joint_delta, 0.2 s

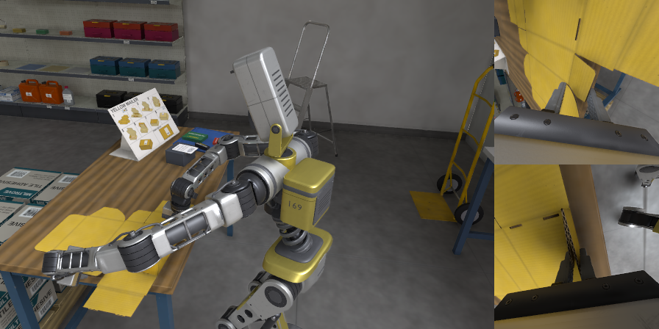R joints 80 -15 -99 79 72 -80 -13, 353 171 843, 17 6 -98, -92 -34 -18, 13. L joints 70 73 -95 60 144 -61 -12, 477 466 841, 36 -57 -74, -26 70 -66, 40. Torso joints 388. Base. Camera -432 944 1723, 47 -74 -48, -84 -54 3

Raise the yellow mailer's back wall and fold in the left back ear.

R490495491486497509494496 L593515478617332525677499 T499 B500500500
